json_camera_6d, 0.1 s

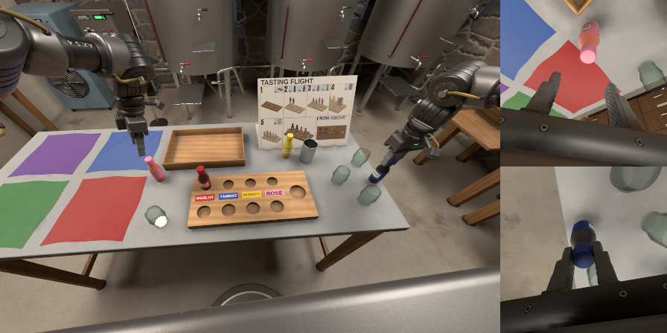R 494 -18 651, 0 63 77, -98 15 -13, 26. L -371 -67 609, -23 74 63, 60 62 -51, 60. Base. Camera 617, 0 -63 -77
{"right": {"position": [0.494, -0.018, 0.651], "rotation": [0.202, 0.759, -0.619, -0.979, 0.154, -0.131], "gripper": 0.026}, "left": {"position": [-0.371, -0.067, 0.609], "rotation": [0.763, -0.258, 0.592, 0.602, 0.617, -0.507], "gripper": 0.060}, "base": [0.000, 0.000, 0.000]}

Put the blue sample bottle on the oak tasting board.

{"right": {"position": [0.494, -0.038, 0.626], "rotation": [0.202, 0.759, -0.619, -0.979, 0.154, -0.131], "gripper": 0.018}, "left": {"position": [-0.371, -0.067, 0.609], "rotation": [0.763, -0.259, 0.592, 0.602, 0.617, -0.507], "gripper": 0.060}, "base": [0.000, 0.000, 0.000]}
